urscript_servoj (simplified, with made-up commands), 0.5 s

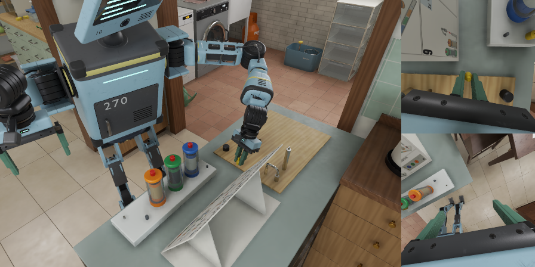R joints 132 65 -83 113 -69 111 -127, 391 -331 1183, 0 0 -100, 0 -100 0, 110. L joints 106 61 -109 104 97 -58 -49, 454 290 874, 1 -29 -96, -100 -4 0, 16. Torso joints 464. Base. Camera 1023 -263 1650, -65 42 -63, 56 83 -2
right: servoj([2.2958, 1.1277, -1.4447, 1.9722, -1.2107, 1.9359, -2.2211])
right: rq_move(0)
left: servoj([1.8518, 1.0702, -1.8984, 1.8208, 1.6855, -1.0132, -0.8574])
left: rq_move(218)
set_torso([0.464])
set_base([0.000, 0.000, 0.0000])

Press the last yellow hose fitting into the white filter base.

right: servoj([2.2977, 1.1272, -1.4435, 1.9718, -1.2100, 1.9368, -2.2207])
left: servoj([1.8722, 0.9588, -1.8836, 2.0580, 1.5595, -1.0300, -0.5678])
left: rq_move(238)
set_base([0.000, 0.000, -0.0004])
